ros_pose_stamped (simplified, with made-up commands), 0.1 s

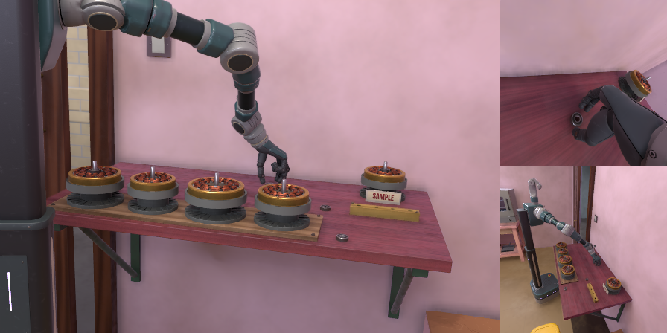R 460 -629 26, 0 0 -100, 34 -94 0, 40, tips 15 19 125, 24 74 125, 7 74 125, -10 40 66, -21 39 59. Base. Camera -1195 -323 478, 96 -14 -24, -13 -99 4
pose: {position: {x: 0.4603, y: -0.6287, z: 0.0256}, orientation: {x: -0.985, y: -0.172, z: -0.002, w: 0.002}}
gripper: {position: 0.0400}
thumb: {thumb_x: 0.0147, thumb_y: 0.0194, thumb_z: 0.1246}
index: {index_x: 0.0237, index_y: 0.0744, index_z: 0.1253}
middle: {middle_x: 0.0065, middle_y: 0.0744, middle_z: 0.1251}
ring: {ring_x: -0.0100, ring_y: 0.0401, ring_z: 0.0657}
little: {little_x: -0.0212, little_y: 0.0386, little_z: 0.0595}
base: {forward: 0.0000, left: 0.0000, turn_left: 0.000}

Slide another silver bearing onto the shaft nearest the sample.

pose: {position: {x: 0.4611, y: -0.6288, z: 0.0153}, orientation: {x: -0.985, y: -0.173, z: -0.001, w: -0.001}}
gripper: {position: 0.0300}
thumb: {thumb_x: 0.0147, thumb_y: 0.0264, thumb_z: 0.1246}
index: {index_x: 0.0237, index_y: 0.0694, index_z: 0.1253}
middle: {middle_x: 0.0065, middle_y: 0.0693, middle_z: 0.1251}
ring: {ring_x: -0.0101, ring_y: 0.0397, ring_z: 0.0652}
little: {little_x: -0.0209, little_y: 0.0386, little_z: 0.0595}
base: {forward: 0.0000, left: -0.0001, turn_left: 0.000}
